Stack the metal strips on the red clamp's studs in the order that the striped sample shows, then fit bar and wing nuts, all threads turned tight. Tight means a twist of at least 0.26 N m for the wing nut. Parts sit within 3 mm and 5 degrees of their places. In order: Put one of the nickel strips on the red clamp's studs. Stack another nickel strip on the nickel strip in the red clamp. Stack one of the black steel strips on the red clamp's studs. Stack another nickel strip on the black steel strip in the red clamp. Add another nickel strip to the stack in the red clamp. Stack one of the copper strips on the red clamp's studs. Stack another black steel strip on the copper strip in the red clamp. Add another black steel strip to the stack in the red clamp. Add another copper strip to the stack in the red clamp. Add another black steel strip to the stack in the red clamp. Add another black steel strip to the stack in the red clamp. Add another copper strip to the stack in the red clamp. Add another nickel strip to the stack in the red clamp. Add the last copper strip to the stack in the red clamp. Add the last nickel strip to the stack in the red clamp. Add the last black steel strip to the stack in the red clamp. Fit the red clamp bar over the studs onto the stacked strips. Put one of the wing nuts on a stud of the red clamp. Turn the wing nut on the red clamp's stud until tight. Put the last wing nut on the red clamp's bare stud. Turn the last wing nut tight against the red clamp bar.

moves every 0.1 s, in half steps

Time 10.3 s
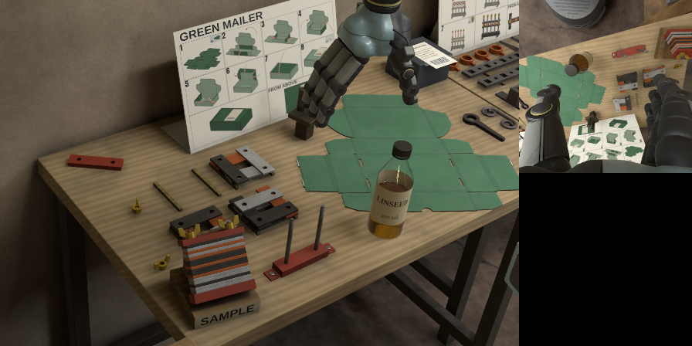C536 R563676550500600500406500465152t500408676i530590678m500590678r470590678e651543511

hold
Ri500503499r500503499
Ri500513494r500513494
Ri500520490r500520490
Ri500527483r500527483
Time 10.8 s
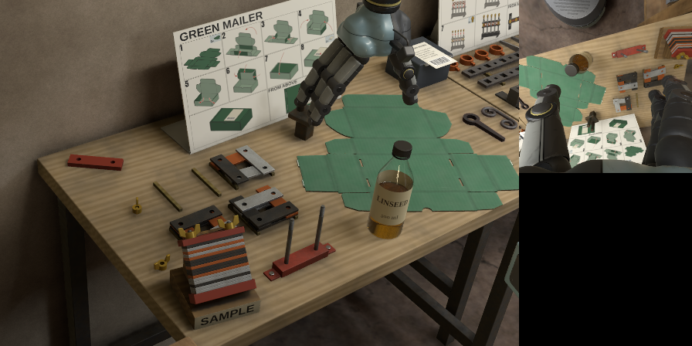C536 R563676550500600500406500465152t500408676i530606671m500590678r470606671e651543511

Ri500521485r500521485
Ri500514489r500514489
Ri500507494r500507494
hold
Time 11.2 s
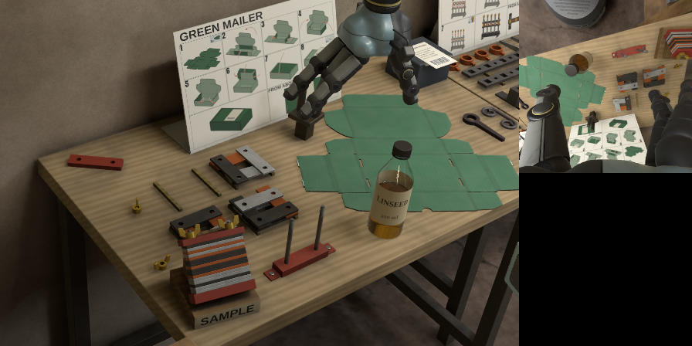C536 R563676550500600500406500465152t500407676i530624658m500590678r470624658e651543511

hold
B505500504
B516500516
B531501531
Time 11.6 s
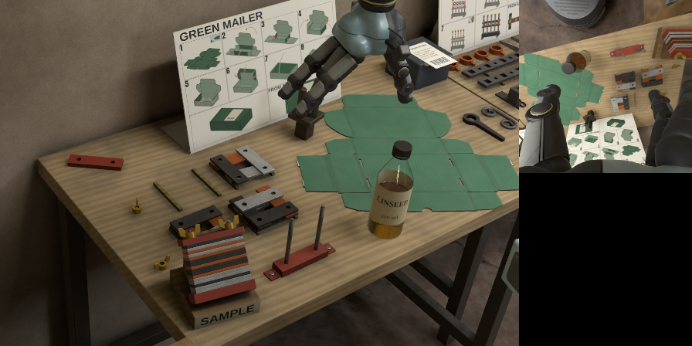C536 R559676550499600500407500462152t500407676i530624657m500590678r470624657e649543513

R496502501 B545502544
B555502552
B558503555
B556503555
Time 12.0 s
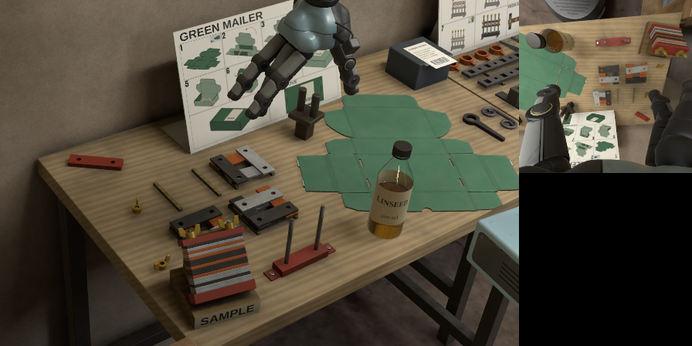C536 R536676551500600500414500448152t500407676i530625657m500590678r470625657e632543526

B549502547
B537501534
B522501521
R504498499
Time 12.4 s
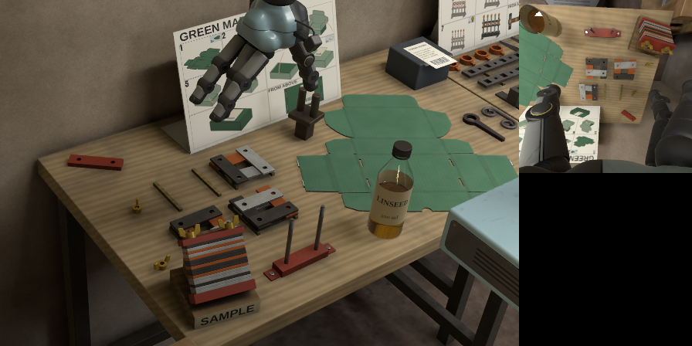C536 R522677550500600500419500441152t500407676i530625657m500590678r470625657e618543535

R504498499
hold
hold
hold
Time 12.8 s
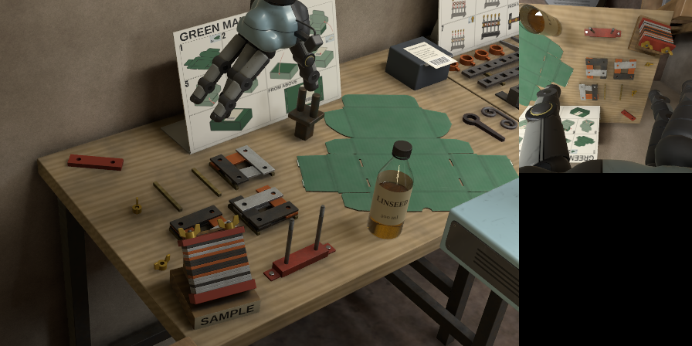C536 R522676550500600500419500441152t500407676i530625657m500590678r470625657e618543535

hold
hold
hold
R500504500
R500514500e500514500
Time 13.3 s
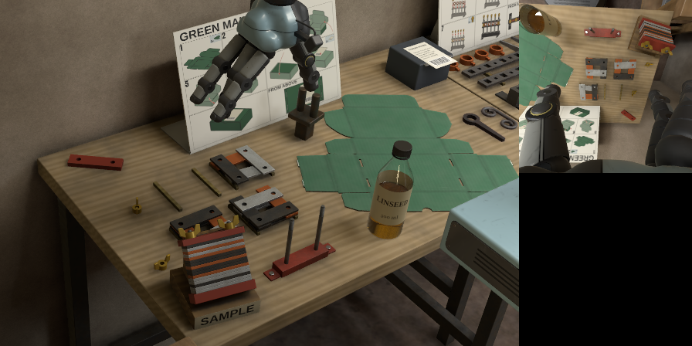C536 R522677550500600500419500441152t500407676i530625657m500590678r470625657e618543535

R500530500e500532500
R500546500e500544500
R500554500e497548503
R502554499e497546503
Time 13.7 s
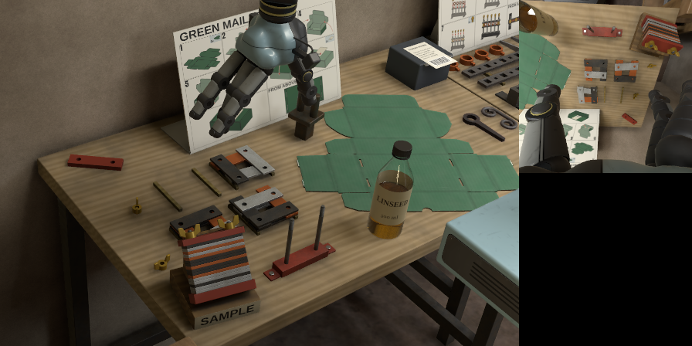C536 R522686550500600500419500441152t500407676i530625657m500590678r470625657e617551536

R502546499e500544500
R500540500e502542499
R501536502e502542499
R501528502e507538496
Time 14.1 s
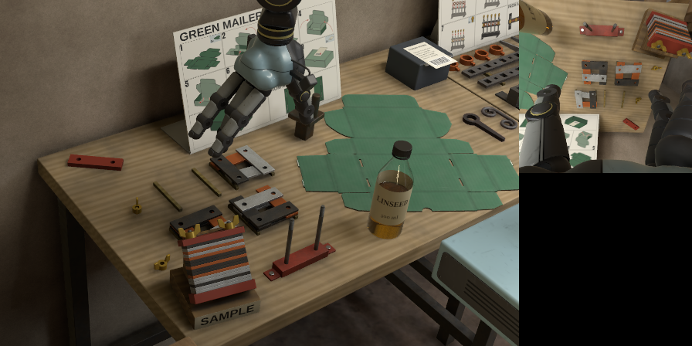C536 R522695550500600500419500441152t500407676i530625657m500590678r470625657e618560536

hold
hold
hold
hold
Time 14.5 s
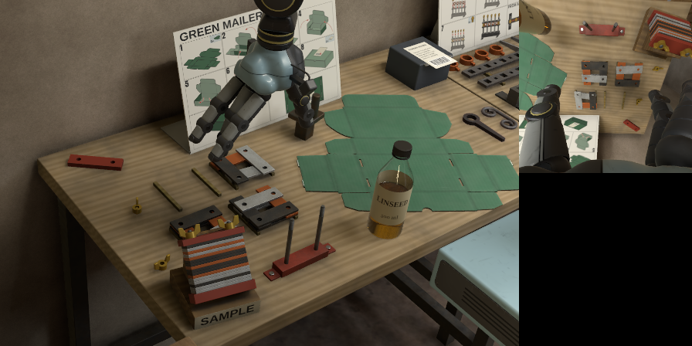C536 R523696550500600500419500441152t500407676i530625657m500590678r470625657e618563535

hold
R499510517t500502500m500498500
R498520534t500505500m500495500
R498528547t500508500m500492500
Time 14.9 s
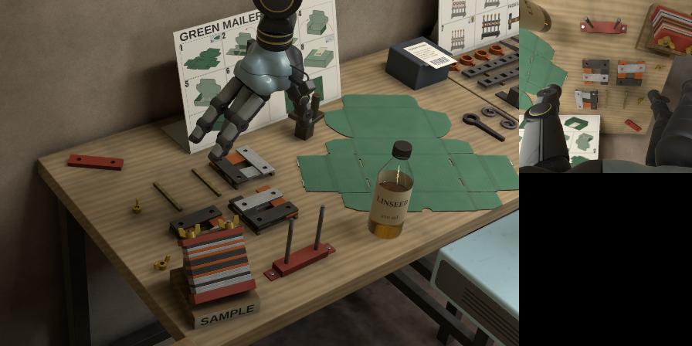C536 R522698553500600500419500441152t500410676i530625657m500587678r470625657e617564537

R498528547t500510500m500490500
R499526549t500510499m500490499
R500526551499500503500t500509499m500490499
R500528551t500507500m500490500
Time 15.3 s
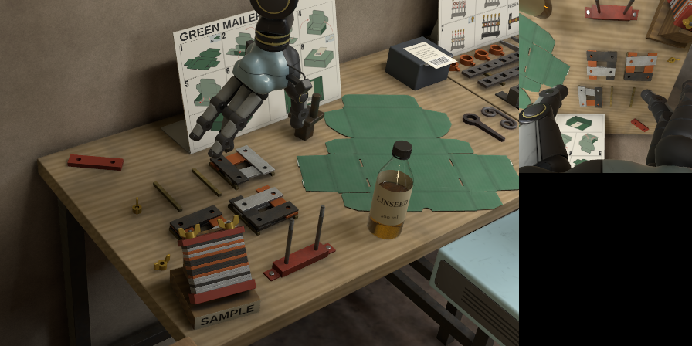C536 R522704564500600499419499441129t500422676i530625657m500574678r470625657e615567544

R499528549t500506500m500490500
R499528549t500507500m500489500
R497526549t500507500m500489500
R499526549t500508499m500489500
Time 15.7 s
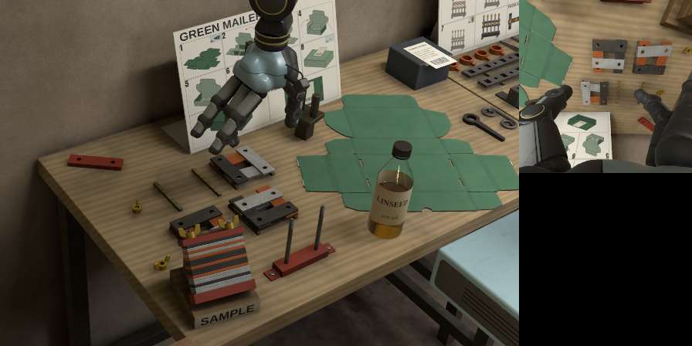C536 R522710574499600499419499441108t500430676i530625657m500561678r470625657e612571551

R499528549t500508499m500489500
R499528549501498502500t500508500m500489500
R499526549t500509500m500488500
R499526549t500509500m500488500
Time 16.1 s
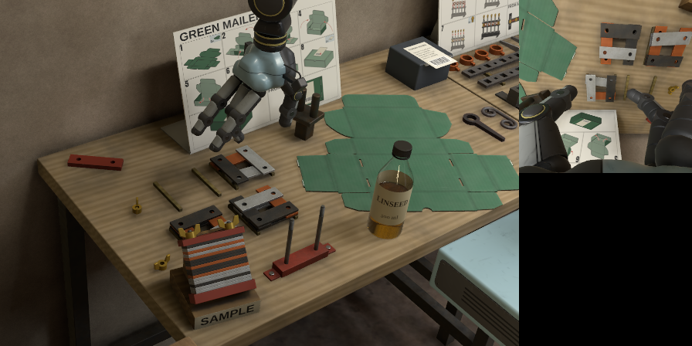C536 R522716584499600499420498440086t500438676i530625657m500548678r470625657e610575558

R497528549t500510500m500488500
R498532547t500509500m500489500
R498532547499500503500t500509500m500489500
R498536540t500510500m500495500
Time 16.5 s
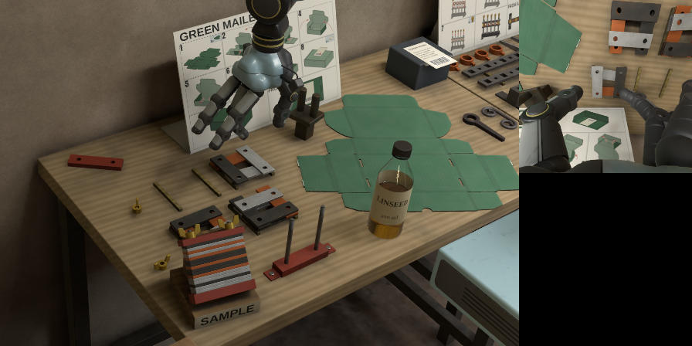C536 R521722594498600498420497440061t500449676i530625657m500534678r470625657e608580565

R499542536t500511500m500495500
R499548528t500512500
R500550519t500512500m500498500
R500548513t500501500m500498500
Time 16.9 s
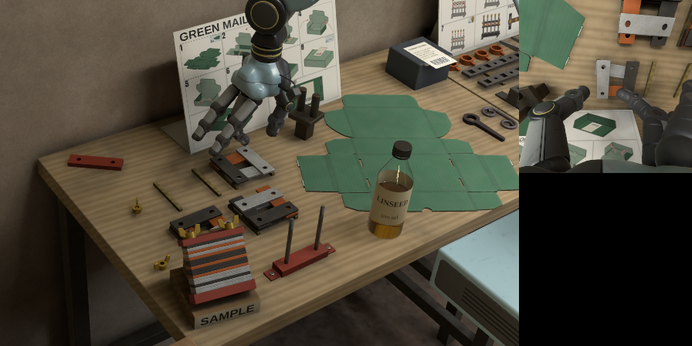C536 R521732600498600498420497440044t500462676i530625657m500529678r470625657e605587571

R500544506t500506499i500497503m500488497r500497503
R501526502t500502500i500501500m500501500r500501500
Rt500505500m500503501
Rt500502500i500500499m500502501r500500499
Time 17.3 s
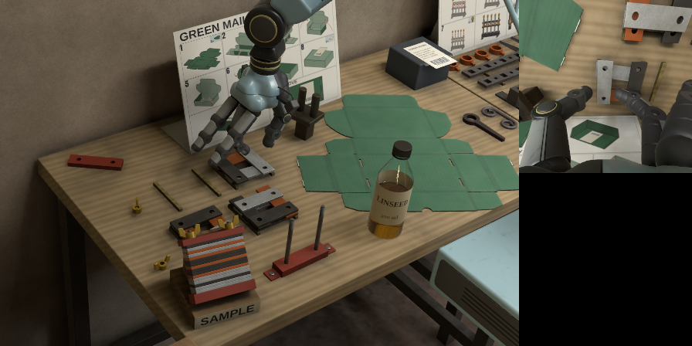C536 R521738601498600498420497440038t500465676i530625657m500527678r470625657e603590573

Rt500508498i500497503m500488496r500497503
Rt500502500i500502498m500501500r500502498
Rm500505501
R500500500t500499501i500503497r500503497
